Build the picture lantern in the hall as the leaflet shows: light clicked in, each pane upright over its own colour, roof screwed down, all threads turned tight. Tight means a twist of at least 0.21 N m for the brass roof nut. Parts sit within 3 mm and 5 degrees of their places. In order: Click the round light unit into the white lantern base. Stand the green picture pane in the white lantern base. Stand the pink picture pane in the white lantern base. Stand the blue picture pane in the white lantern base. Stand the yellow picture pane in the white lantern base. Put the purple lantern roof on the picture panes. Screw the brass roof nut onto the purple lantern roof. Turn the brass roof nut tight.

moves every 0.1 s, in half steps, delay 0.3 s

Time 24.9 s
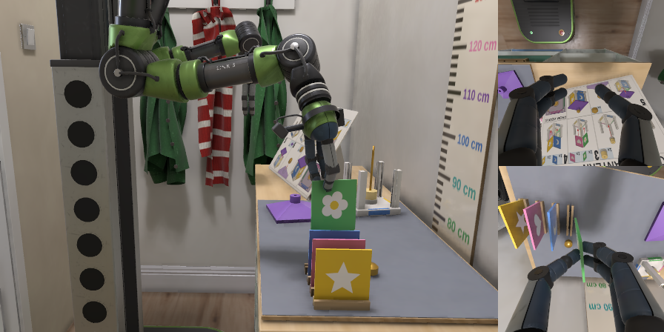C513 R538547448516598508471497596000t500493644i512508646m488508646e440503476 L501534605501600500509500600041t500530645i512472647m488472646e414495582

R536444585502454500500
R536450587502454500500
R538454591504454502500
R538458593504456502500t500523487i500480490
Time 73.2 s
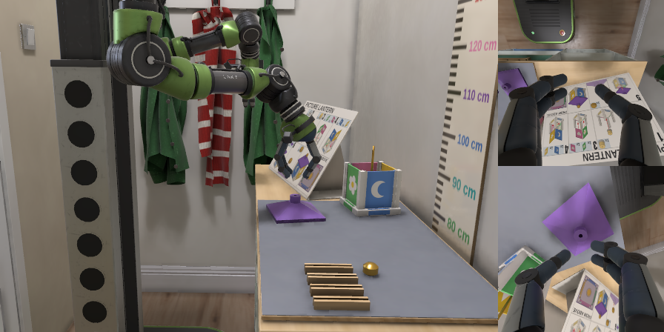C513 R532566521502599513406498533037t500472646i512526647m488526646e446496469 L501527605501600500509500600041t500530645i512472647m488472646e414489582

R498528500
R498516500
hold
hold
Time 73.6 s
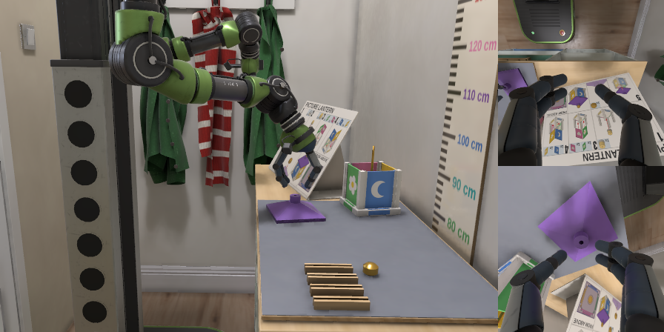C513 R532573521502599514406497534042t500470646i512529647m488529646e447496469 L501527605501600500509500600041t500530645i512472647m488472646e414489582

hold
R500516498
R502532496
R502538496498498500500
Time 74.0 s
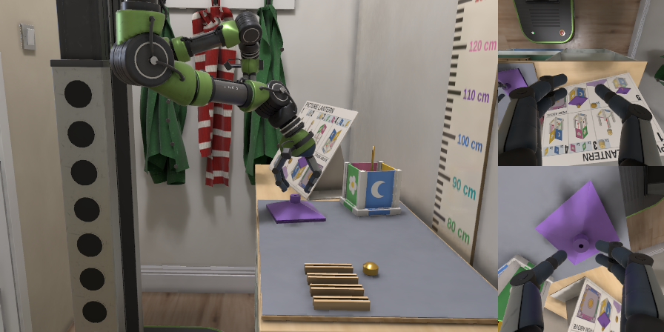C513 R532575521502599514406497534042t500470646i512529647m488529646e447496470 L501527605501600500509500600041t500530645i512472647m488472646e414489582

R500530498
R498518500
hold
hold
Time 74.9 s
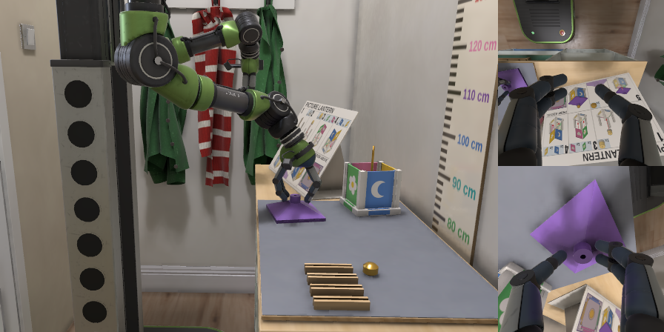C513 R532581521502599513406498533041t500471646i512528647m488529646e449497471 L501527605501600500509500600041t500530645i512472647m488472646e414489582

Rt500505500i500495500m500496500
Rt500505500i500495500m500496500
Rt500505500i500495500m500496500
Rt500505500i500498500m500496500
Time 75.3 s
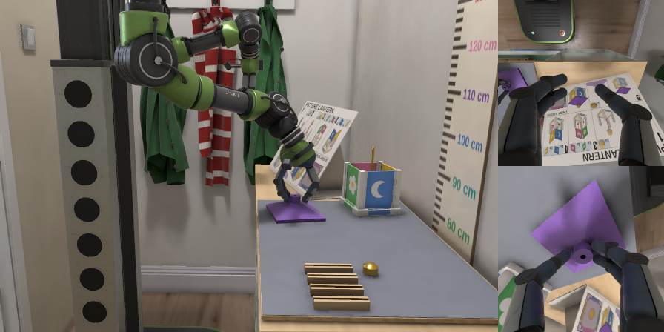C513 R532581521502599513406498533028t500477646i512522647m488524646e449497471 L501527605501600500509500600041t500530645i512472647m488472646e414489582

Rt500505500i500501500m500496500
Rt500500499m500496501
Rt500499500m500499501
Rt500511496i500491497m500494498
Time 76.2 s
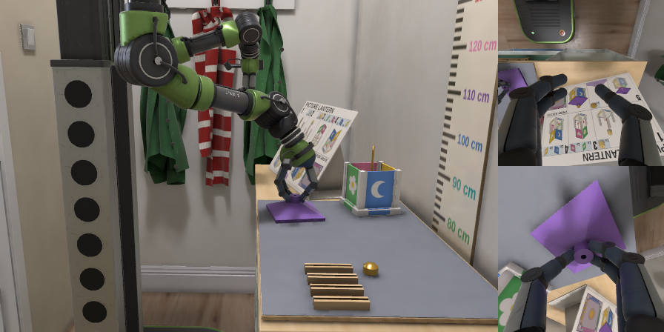C513 R532581521502599513406498533017t500484645i512519646m488518646e449497471 L501527605501600500509500600041t500530645i512472647m488472646e414489582

R508414502
R516390504t500517492m500486494
R530378507t500519491i500483494m500485494
R544378511t500521490i500481493m500483493
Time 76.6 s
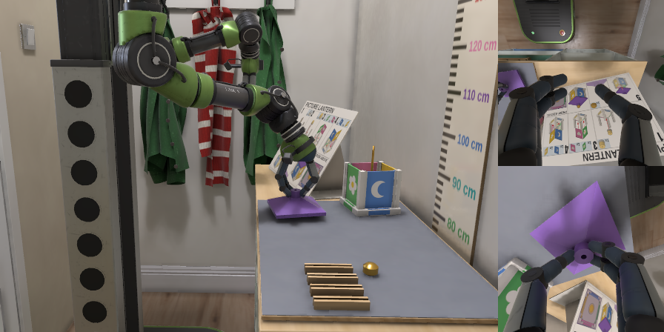C513 R533574521502599513406498533017t500485645i512519646m488518646e447497470 L501527605501600500509500600041t500530645i512472647m488472646e414489582

R562386516t500523488i500479492m500481492
R578394518
R593406522
R603418523
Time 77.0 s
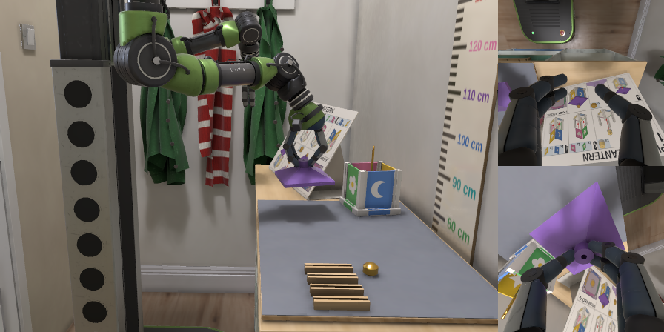C513 R540553523502599514406498533016t500485644i512519646m488518646e451497472 L501527605501600500509500600041t500530645i512472647m488472646e414489582

R611434527
R615446527
R613458527
R607470525
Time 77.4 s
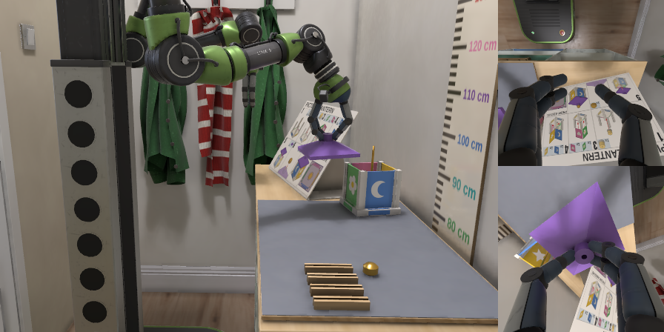C513 R557538527502599514406497533016t500485644i512519646m488518646e466495482 L501527605501600500509500600041t500530645i512472647m488472646e414489582

R593482522
R574492518
R552500511
R532504507
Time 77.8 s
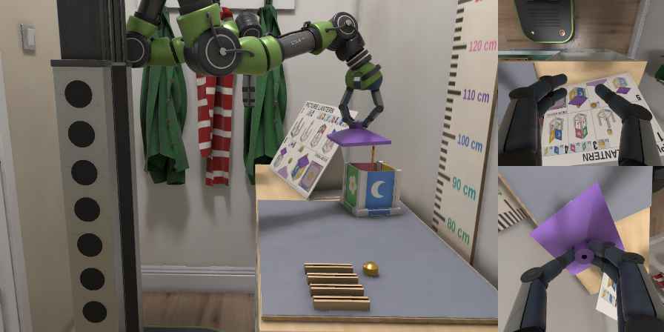C513 R577533532501599513406497533016t500485644i512519646m488518646e484490490 L501527605501600500509500600041t500530645i512472647m488472646e414489582

R516504504
hold
hold
hold
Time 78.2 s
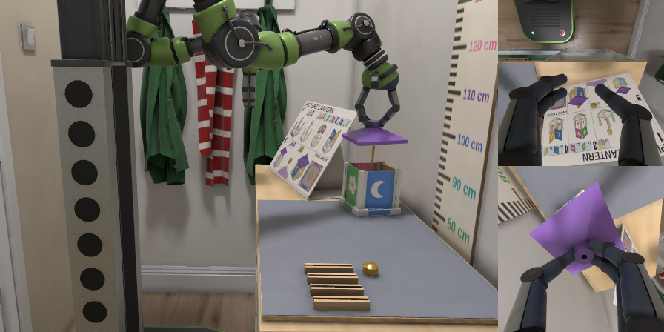C513 R584533533502599513406497533016t500485644i512519646m488518646e490487493 L501527605501600500509500600041t500530645i512472647m488472646e414489582

R498506500500496502500
R500512500498494506500
R500518500496494506500
R500520500498496506500t500522489i500478491
R498522498
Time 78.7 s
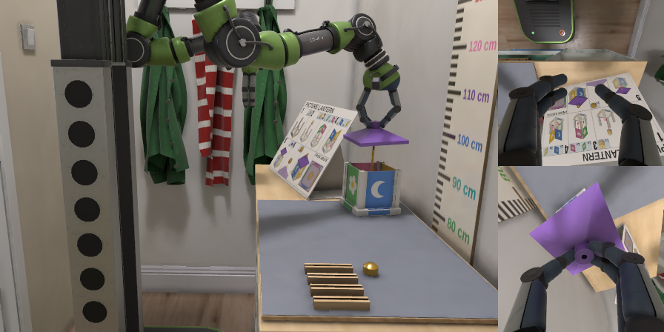C513 R585534534501599513405497532016t500485644i512519646m488518646e491486493 L501527605501600500509500600041t500530645i512472647m488472646e414489582

R498526498
R498538498
R498550498
R498552498
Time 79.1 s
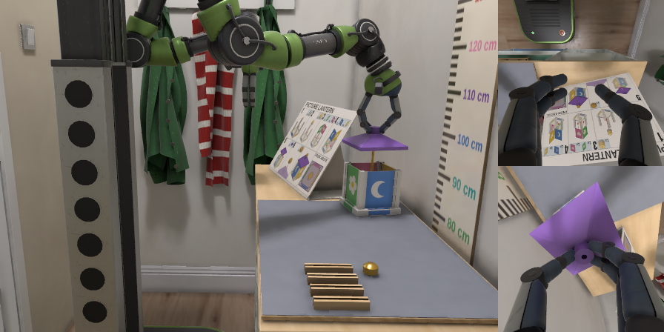C513 R585538534497599512405494530016t500485644i512519646m488518646e492486494 L501527605501600500509500600041t500530645i512472647m488472646e414489582

R498546500
R498534500
R498526500
R498520498
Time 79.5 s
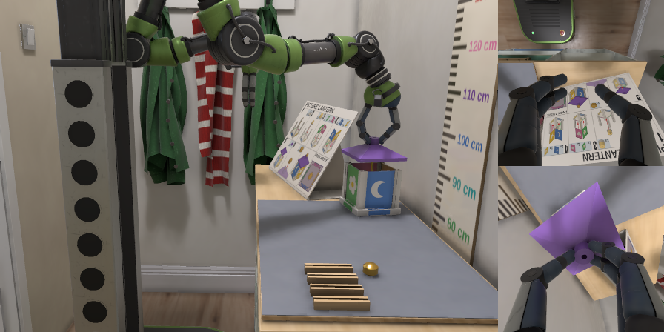C513 R585547534497599512405494530016t500485644i512519646m488518646e492486494 L501527605501600500509500600041t500530645i512472647m488472646e414489582

R498516498
R498510498
hold
hold
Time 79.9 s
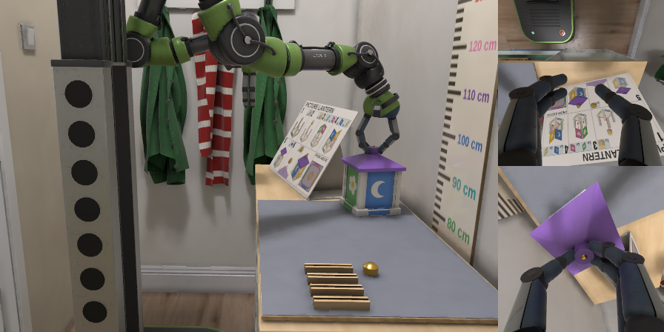C513 R585552534497599512405494530016t500485644i512519646m488518646e493485494 L501527605501600500509500600041t500530645i512472647m488472646e414489582

Rt500517493i500483494m500485495
Rt500506498i500494498m500495498
Rt500499500i500501500m500501500
Rt500498500i500502500m500502500
Rt500497500i500503500m500503500
Rt500496500i500504500m500504500
Rt500489501i500508500m500508500
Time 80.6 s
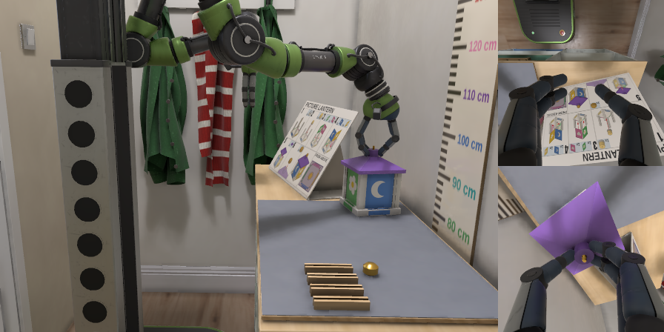C513 R585553534498599512405494530020t500483644i512521647m488520647e493485494 L501527605501600500509500600041t500530645i512472647m488472646e414489582

Rt500487501i500506500m500506500
Rt500492501i500503500
Rm500501500
R498496500i500499500
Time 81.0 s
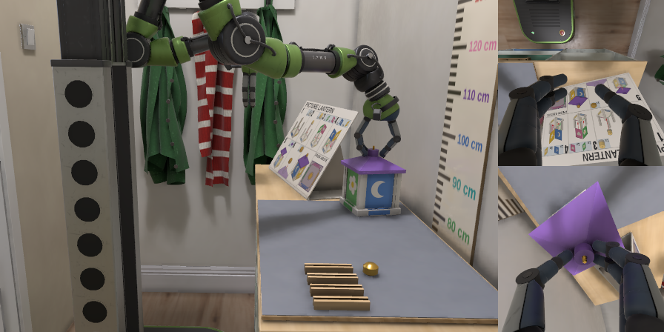C513 R585553534497599512405494530036t500474645i512528647m488526647e493485494 L501527605501600500509500600041t500530645i512472647m488472646e414489582

R498478500t500501500
R498460498
R496452492
R494460482498504500500
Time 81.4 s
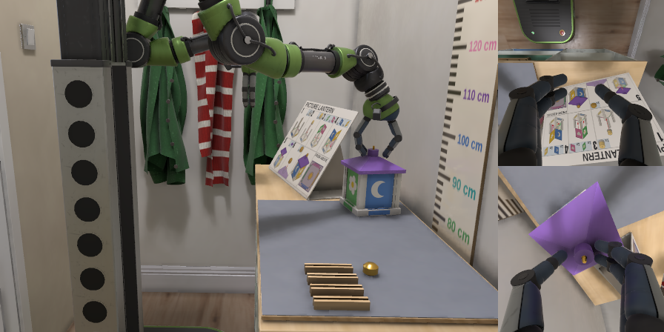C513 R585552534497599512405494530040t500471646i512528647m488527647e493485494 L501527605501600500509500600041t500530645i512472647m488472646e414489582

R487478456498514500500
R480498428498522502500
R471516401498530504500
R469524387498534504500
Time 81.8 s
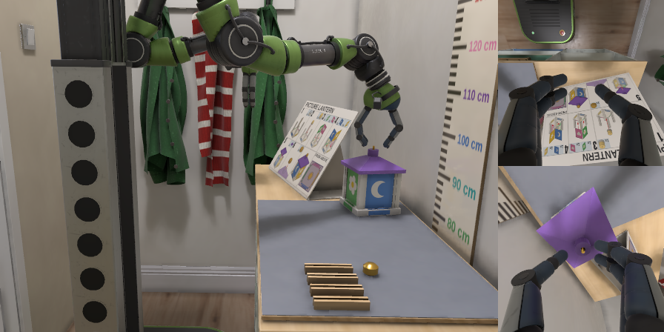C513 R584545531498599512406494533039t500471646i512528647m488527647e491487492 L501527605501600500509500600041t500530645i512472647m488472646e414489582

R467530379498538504500
R467534377498538502500
R467536379496538502500
R467538379496536504500
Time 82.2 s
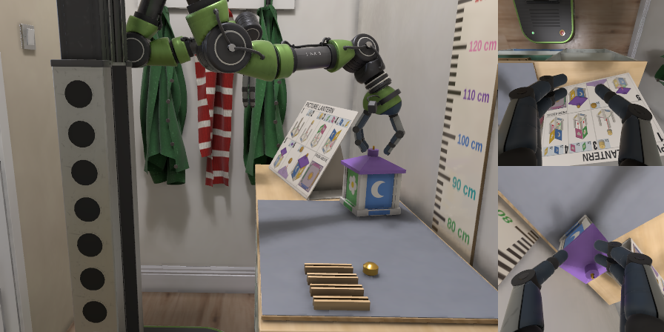C513 R579549513498599511414493551039t500471646i512528647m488527647e484491485 L501527605501600500509500600041t500530645i512472647m488472646e414489582

R467540381498538504500
R467542381498538504500
R467542381498538504500
R467542383498536504500
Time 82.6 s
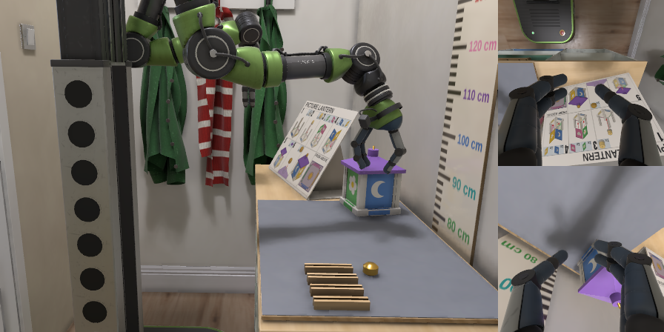C513 R574555491499599511428492569039t500471646i512527647m488527647e478493479 L501527605501600500509500600041t500530645i512472647m488472646e414489582

R467544383498538504500
R467546383498538504500
R467548383498538504500
R467552387498536504500
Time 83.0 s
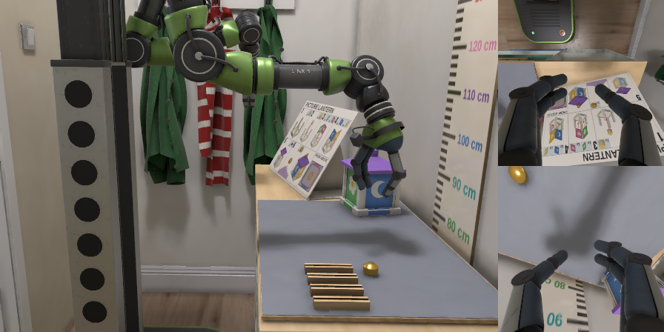C513 R568563470498599511446490584039t500471646i512527647m488527647e474494475 L501527605501600500509500600041t500530645i512472647m488472646e414489582

R471550395498534504500
R474548407498532502500
R478544423500526502500
R480540440500522502500
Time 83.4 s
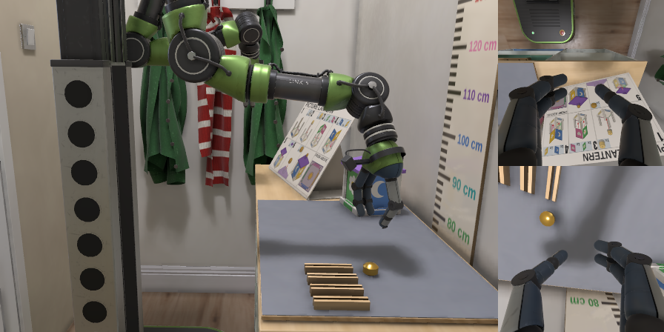C513 R563572450498599511466489593039t500471646i512527647m488527647e475494471 L501527605501600500509500600041t500530645i512472647m488472646e414489582

R487532460500516502500
R493524476498512500500
R496514490
hold
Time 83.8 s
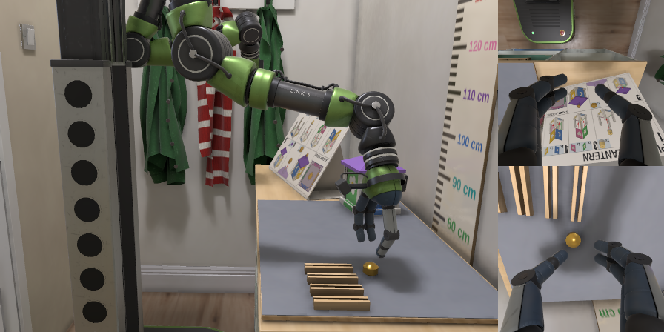C513 R560580439498599512480488597039t500471646i512527647m488527647e478493468 L501527605501600500509500600041t500530645i512472647m488472646e414489582

hold
hold
hold
hold
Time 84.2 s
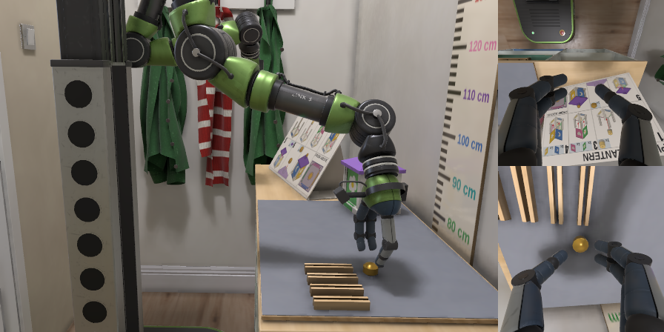C513 R560582437499599511483489598039t500471646i512527647m488527647e479493467 L501527605501600500509500600041t500530645i512472647m488472646e414489582

R498518502t500499500i500501500
R498534502502500502500
R498538502
R500530500
R498518500
hold
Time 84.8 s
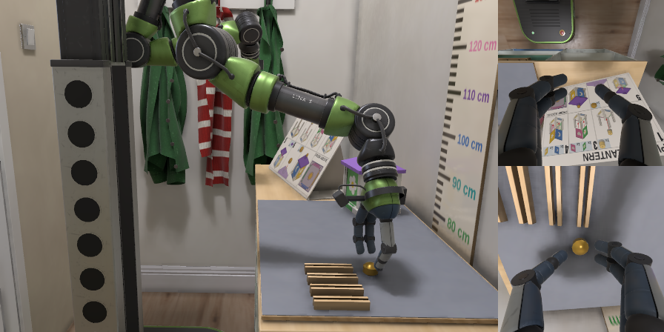C513 R560586438498599511483488598040t500471646i512528647m488527647e482492467 L501527605501600500509500600041t500530645i512472647m488472646e414489582

hold
hold
Rt500505500i500496500m500496500
Ri500495500m500495500
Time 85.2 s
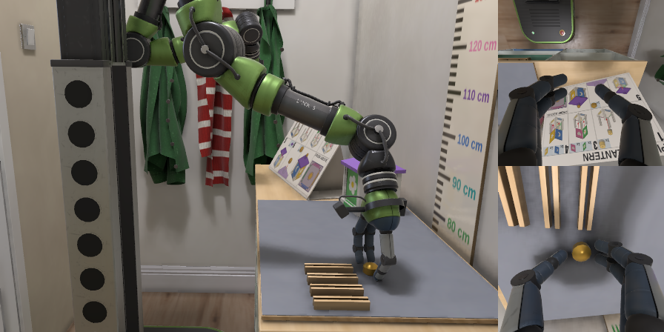C513 R560589438498599512483488598040t500471646i512528647m488527647e483491466 L501527605501600500509500600041t500530645i512472647m488472646e414489582

Rt500505500i500495500m500495500
Rt500505500i500495500m500495500
Rt500505500i500495500m500495500
Rt500505500i500495500m500495500
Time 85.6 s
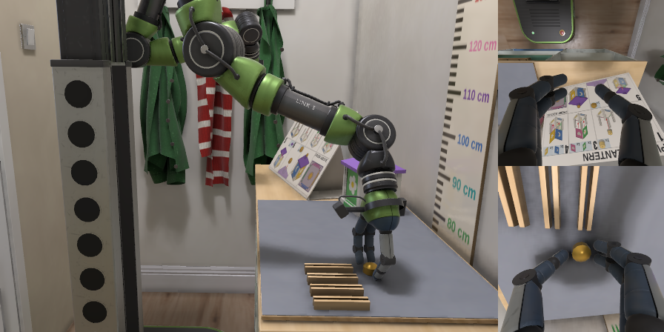C513 R560589438498599512483488598033t500475646i512525647m488524647e483491466 L501527605501600500509500600041t500530645i512472647m488472646e414489582

Rt500503500i500495500m500495500
Rt500500499i500499500m500498500
Rt500510496i500493497m500493497
Rt500520491i500485494m500486494
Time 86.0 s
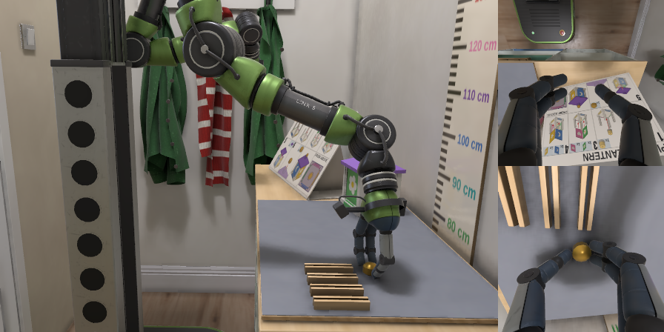C513 R560589438498599512483488598023t500479646i512520647m488519647e483491466 L501527605501600500509500600041t500530645i512472647m488472646e414489582

R498496500500498500500t500527488i500480492m500481492
R500476502500494500500
R500452506500488500500t500519492i500484494m500486495
R505424522498476500500t500516494i500485495m500487496
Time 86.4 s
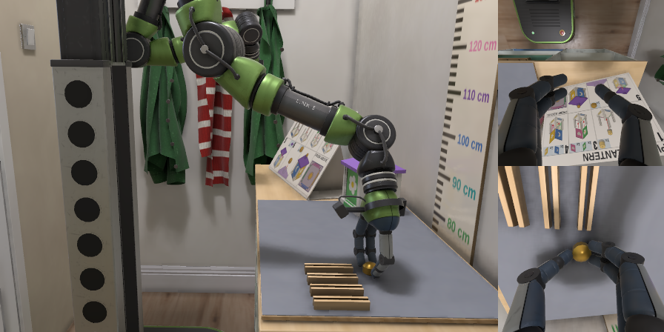C513 R560589438498599512483488598019t500481644i512519646m488517646e483491466 L501527605501600500509500600041t500530645i512472647m488472646e414489582

R507408540500464500500
R514404562500456500500t500518493i500484494m500486495
R518410576500454500500t500520491i500482493m500484493
R520420588500454500500t500523489i500480492m500482492
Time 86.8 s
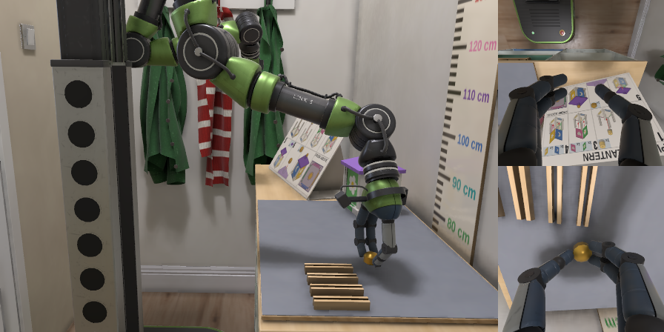C513 R560580440497599511474489596019t500482644i512519646m488517646e477493469 L501527605501600500509500600041t500530645i512472647m488472646e414489582

R522426593500454500500t500524489i500479492m500481492
R523434599502452500500
R525438601502452500500
R525444605502454500500
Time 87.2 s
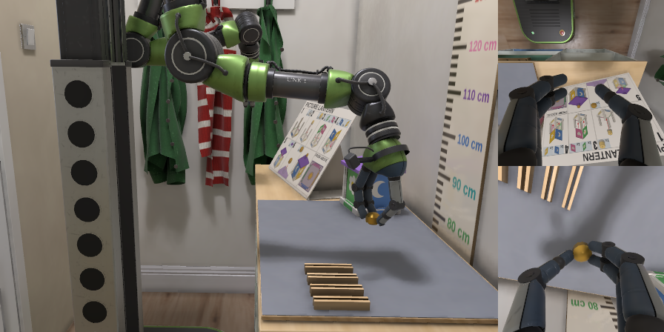C513 R564565453494599509448489585019t500482644i512519646m488517646e473495472 L501527605501600500509500600041t500530645i512472647m488472646e414489582

R527448607502454500500
R527452609502454500500
R525454609500454500500
R527456611500454500500
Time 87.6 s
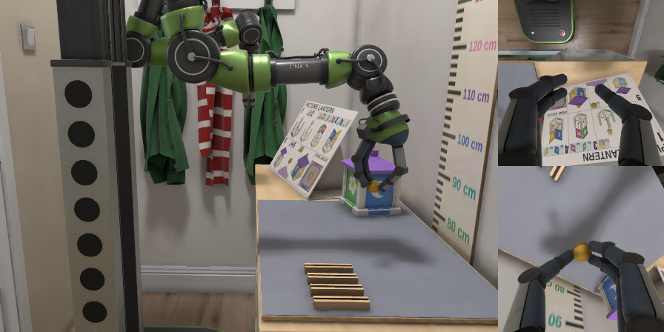C513 R568554471492599507426489567019t500482644i512519646m488517646e474494475 L501527605501600500509500600041t500530645i512472647m488472646e414489582

R527460611502454500500
R527464613502454500500
R527468613502454500500
R527470615502454500500t500521491i500481492m500484493
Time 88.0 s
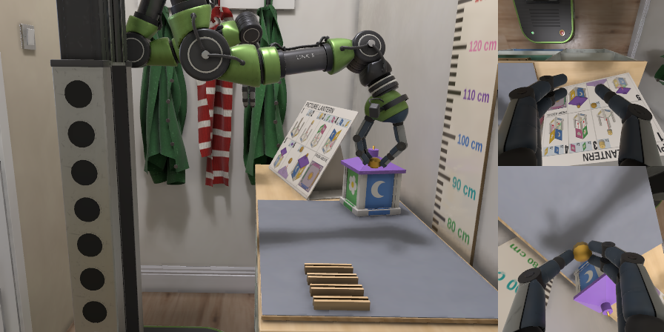C513 R573547490490599504411489543019t500482644i512519646m488517646e479493480 L501527605501600500509500600041t500530645i512472647m488472646e414489582

R527474615502454500500t500522490i500480492m500483493
R525478611500454500500t500523489i500479491m500482492
R525484605500456500500
R520492593502462500500
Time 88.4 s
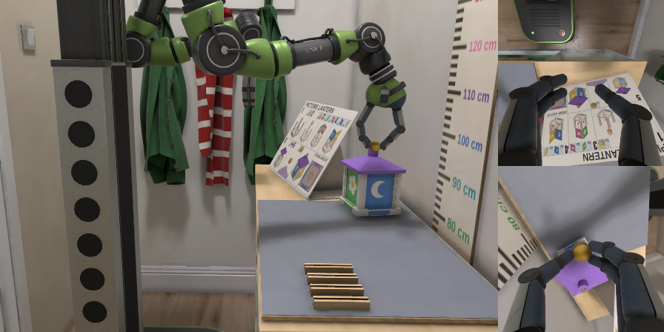C513 R578541510488599501402488517019t500482644i512519646m488517646e487490486 L501527605501600500509500600041t500530645i512472647m488472646e414489582

R518500576502470500500
R511506552502478500500
R507510530502486498500
R500508514502492498500t500521491i500481492m500484493
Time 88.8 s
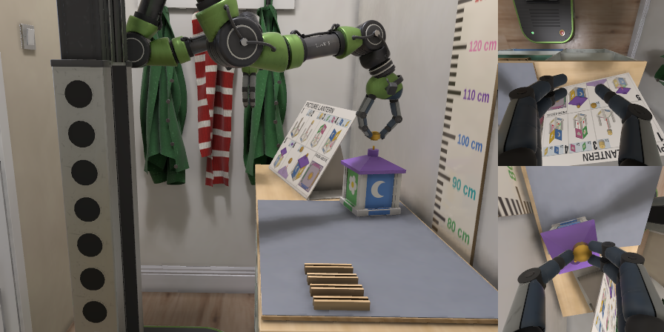C513 R583539529488599498401488491019t500482644i512519646m488517646e494485493 L501527605501600500509500600041t500530645i512472647m488472646e414489582

R498504504t500516494i500485494m500488495
R498500500
hold
hold
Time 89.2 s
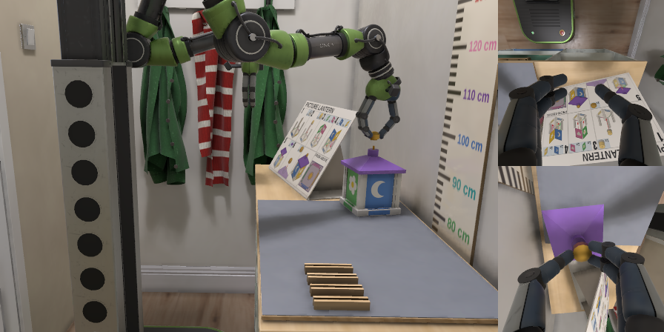C513 R584541534489599498402488483019t500482644i512519646m488517646e495484495 L501527605501600500509500600041t500530645i512472647m488472646e414489582

R500506498500500504500
R502512498498500506500
R502516500498500506500
R500518500
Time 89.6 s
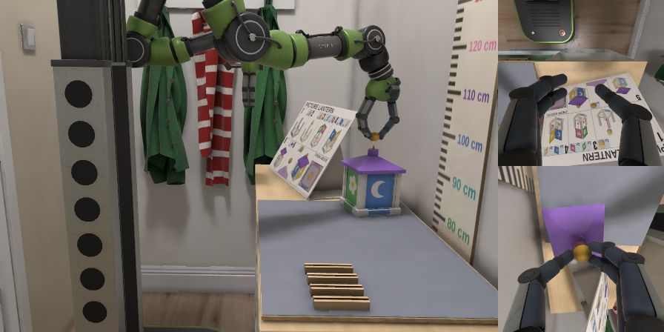C513 R584541534488599498402488482019t500482645i512519646m488517646e496484495 L501527605501600500509500600041t500530645i512472647m488472646e414489582

R500518500500500502500
R498516498
R498514498
R498514498500506500500
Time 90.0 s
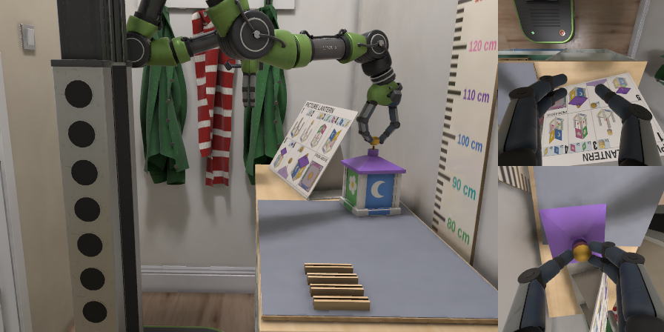C513 R585545535485599497403485482019t500482645i512519646m488517646e498482496 L501527605501600500509500600041t500530645i512472647m488472646e414489582

R498510498500534500500
R498508496500568502500t500518493i500482493m500484494
R498508494500602502500t500520491i500480492m500483493
R498508494500622500500t500522490i500478491m500481493
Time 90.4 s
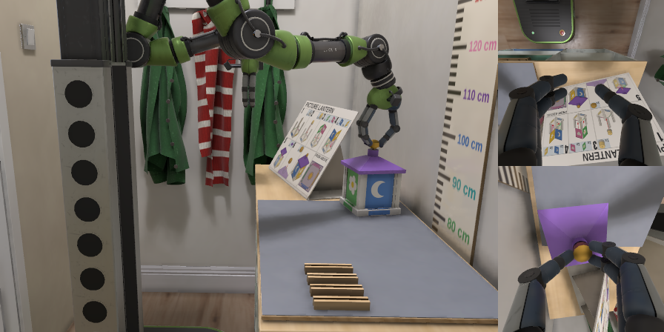C513 R585546534485599498402485488019t500482644i512520646m488518646e498482496 L500527605501600500509500600041t500530645i512472647m488472646e414488582

R496506494500632500500
R496506494498634500500
R494506496498636500500
R494506496498636500500
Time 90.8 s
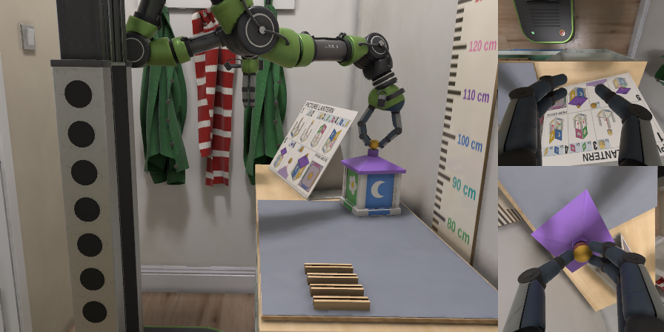C513 R585547534486599509416484551018t500483644i512519646m488517645e501479499 L501527605501600500509500600041t500530645i512472647m488472646e414489582

R494506496498636500500
R494506498498636502500
R494506498498636502500
R492506498500636502500
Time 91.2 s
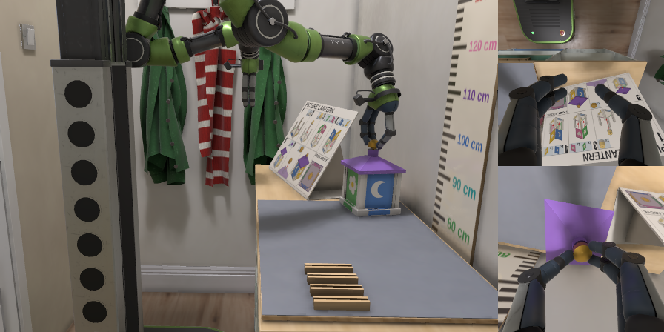C513 R585547533497599516479484596018t500482644i512519646m488517645e507474502 L501527605501600500509500600041t500530645i512472647m488472646e414489582

R492506500500636502500
R494506500500636502500
R494506502500634502500
R494506502500634502500
